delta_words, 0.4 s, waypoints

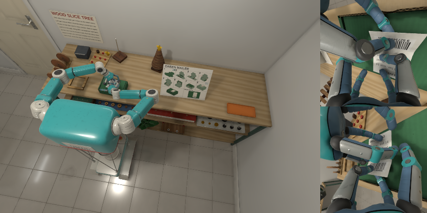R -379 1282 815, -45 59 67, 14 79 -60, 6, tips 0 -9 123, 76 0 121, 0 11 125, -83 0 119. L -344 1285 873, 41 91 -2, -77 33 -55, 44, tips 0 26 122, 32 0 123, 0 -31 123, -29 0 123. Base. Camera 2176, 4 90 44, 100 -5 0

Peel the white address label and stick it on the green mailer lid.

R left 1 up 2 near 5 tipaway 0 open 11t500495500i519500488m500506496r493500495 L right 1 down 16 near 1 tipaway 0 open 20t500520504i500500500m500500500r493500503 B500500500
